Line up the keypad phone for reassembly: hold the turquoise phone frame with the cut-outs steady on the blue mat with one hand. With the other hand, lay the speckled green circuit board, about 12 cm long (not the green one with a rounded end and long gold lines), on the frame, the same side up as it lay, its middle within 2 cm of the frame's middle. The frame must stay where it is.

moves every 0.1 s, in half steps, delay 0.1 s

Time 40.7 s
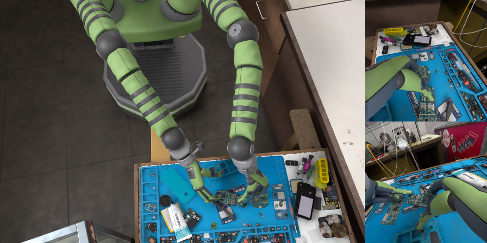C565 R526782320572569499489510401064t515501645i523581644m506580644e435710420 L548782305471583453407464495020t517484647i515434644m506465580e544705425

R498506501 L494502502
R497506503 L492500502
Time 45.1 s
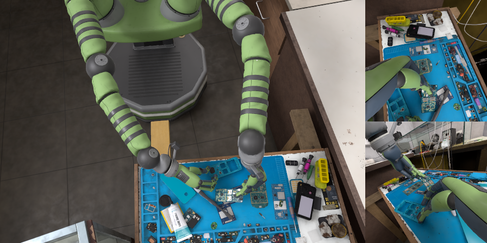C565 R518783330566569530551489415027t516520647i523562644m506562643e420732415 L543771310455576453418444488000t516467647i516456644m506465580e551699429

L510462585492466494500t501472496i505528484m501500496
Rt499499500 L509472602492462494500
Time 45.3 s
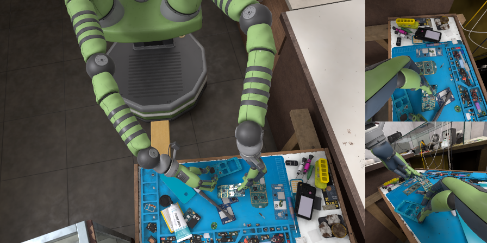C565 R518783330566569530551489415027t516520647i523562644m506562643e420732415 L544767316462575446419445481000t516467647i515456644m507465579e556690435

Rm499501501 L507486613492462494500m500500496
L500498613492462496500
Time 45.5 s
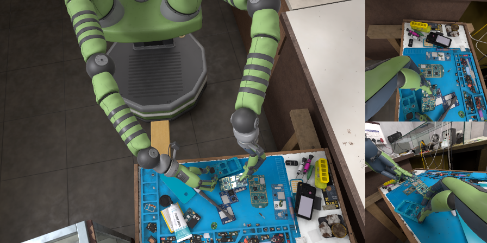C565 R518783330566569530551489415027t515519647i523562644m506562643e420732415 L545765325470574440420446473000t516467647i515456644m507465578e560680442

L496506600492466496500
Rt499499500m500501501 L489510579495470497500
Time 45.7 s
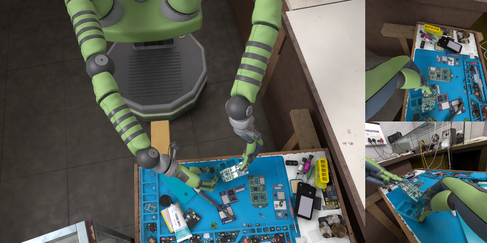C565 R518783330566569530551489415027t515519647i523562644m506562643e420732415 L546766333476573436422446467000t516467647i515456644m507465578e561676444

L487510552497478497500
L487508531497484499500
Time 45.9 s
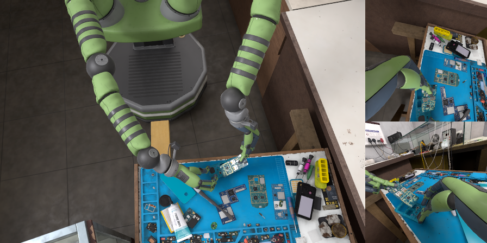C565 R518783330566569530551489415027t515519647i523562644m506562643e420732415 L546767339483572433425446462000t516467647i515456644m507465578e561671448

Rm500502501
L496500508500496500500
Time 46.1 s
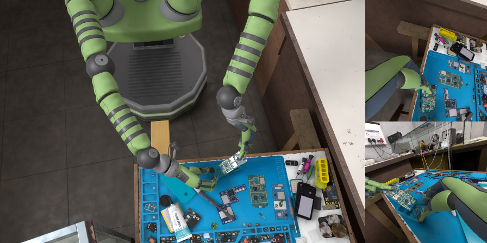C565 R518783330566569530551489415027t515519647i523562644m506562643e420732415 L545768342486571431427446459000t516467647i515456644m507465578e560669448

hold
Rt498500500
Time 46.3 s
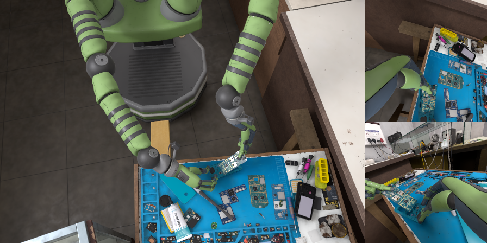C565 R518783330566569530551489415027t515519647i523562644m506562643e420732415 L545768342487571431427446458000t516467647i515456644m507465578e560669448

hold
L498498501
L496500499
Rt499499499m499502501 L491504499500502500500
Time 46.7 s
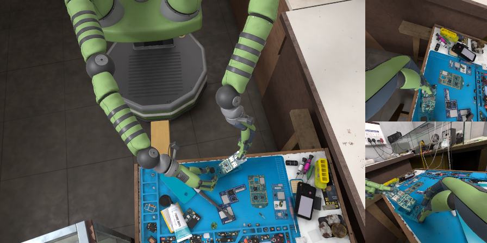C565 R518783330566569530551489415027t515520647i523562644m506562643e420732415 L545768342487571431427446458000t516467647i515456644m507465578e560669448

L486508496498506501500
Rm499503502 L482512495497508503500
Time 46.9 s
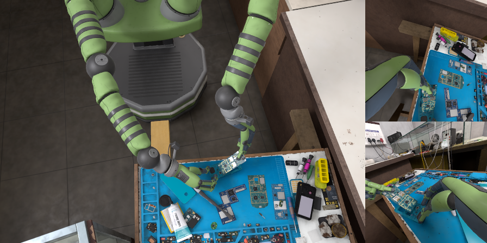C565 R518783330566569530551489415027t515520647i523562644m506562643e420732415 L544768342486571431427446458000t516467647i515456644m507465578e560669448

L479514494495508504500
L479514492495508504500
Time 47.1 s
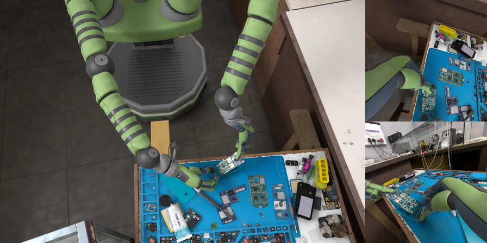C565 R518783330566569530551489415026t515521647i523562644m506562644e420732415 L542770341484570431426445461000t516467647i515456644m507465578e560670448

Rt499497500 L479512492497508503500
L481510493499506503500
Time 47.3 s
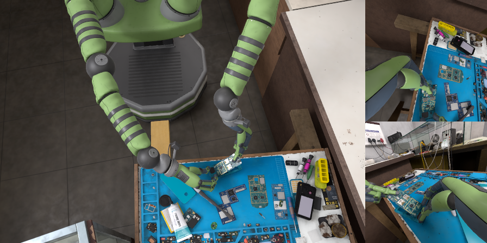C565 R518783330566569530551489415026t515520647i523562644m506562644e420732415 L540771340481569430426443464000t516467647i515456644m507465578e560671447

Rm500503501 L486506496499504503500t500473495m500500496
L489504497
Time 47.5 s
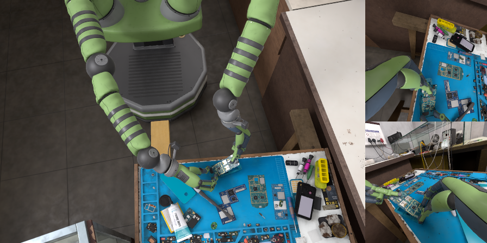C565 R518783330566569530551489415027t514519647i523562644m506562644e420732415 L539772340479569431426443465000t516467647i515456644m507465578e560672446

Rt500498499
hold
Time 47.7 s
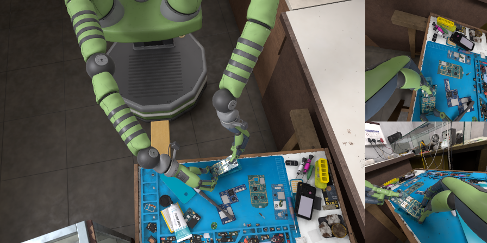C565 R518783330566569530551489415028t515519647i523562644m506562644e420732415 L538773339479569430426442466000t516467646i515456644m506465577e560673446

R497502505
hold
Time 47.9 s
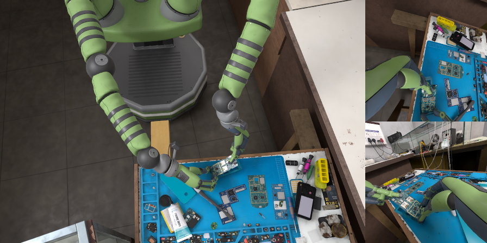C565 R518783330566569530551489415027t515520647i523562644m506562643e419732414 L538773339479569430426442466000t516467646i515456644m506465577e560673446

hold
Rm500503502
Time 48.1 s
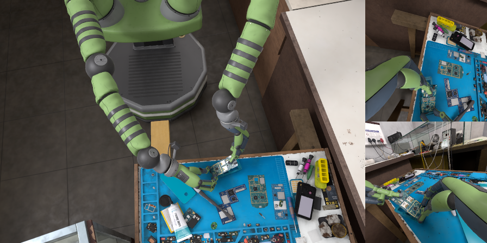C565 R518783330566569530551489415027t515520647i523562644m506562644e419732414 L538773339479569430426442466000t516467646i515456644m506465577e560673446

Lt500479498i504521489
L501500502499500503500t500493500i501508497m500500499
L503502503497500505500t500501500i500499500m500500499
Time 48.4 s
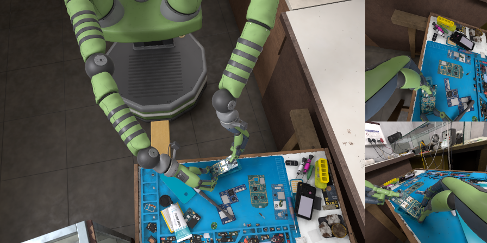C565 R518783330566569530551489415027t515520647i523562644m506562644e419732414 L538773339478568430426442466000t516467646i515456645m506465577e560673446

Rt499497499 L503502503501498502500t500501500m500500499
L498500501505494494500t499502500i500499499m500500499
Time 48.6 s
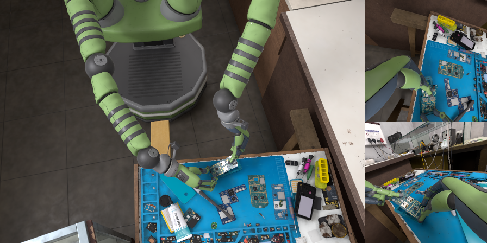C565 R518783330566569530551489415027t515520647i523562644m506562644e419732414 L538773339478568430427441466000t517469646i515454645m506465578e560673446

Rt499496499 L490502495509490482500t499502500i500498499
L485504492514484472500t499506500i500493499m500501500
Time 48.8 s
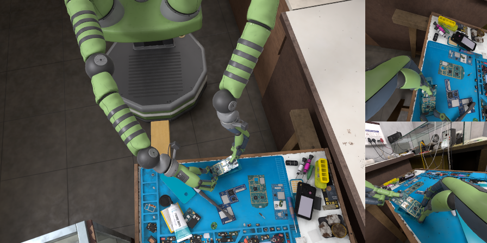C565 R518783330566569530551489415027t515520647i523562644m506563644e419732414 L538774339482570431426445462000t517469646i515454644m506465578e558673444

L484510490519482467500t498513500i500485499m500501501
Rt498496499 L486518490520480464500t498519500i500480499m500501501
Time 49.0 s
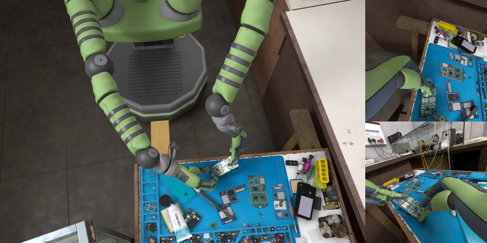C565 R518783330566569530551489415027t515520647i523562644m506562644e419732414 L537775338493575435423454455002t516473646i515447644m506466579e552675439

Rm499503501 L491524492520480464500i500485500m500501501
L494526495519482467500t499508499m500500502
